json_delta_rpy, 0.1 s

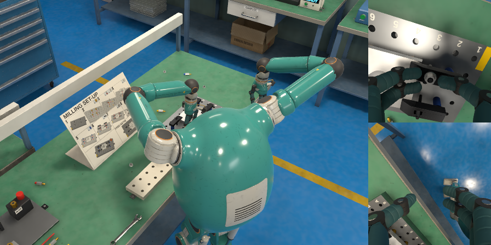R 281 -399 159, 1 1 -100, -100 0 -1, 42, tips 0 -30 146, 12 28 146, -12 29 147. L 383 -78 75, 0 0 -100, -66 75 0, 22, tips 0 20 130, 12 -19 130, -12 -18 130. Base. Camera -839 592 1311, 67 -35 -66, -45 -89 1

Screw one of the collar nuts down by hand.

{"left": {"rotation": {"roll": -0.2, "pitch": -0.1, "yaw": 11.4}}}
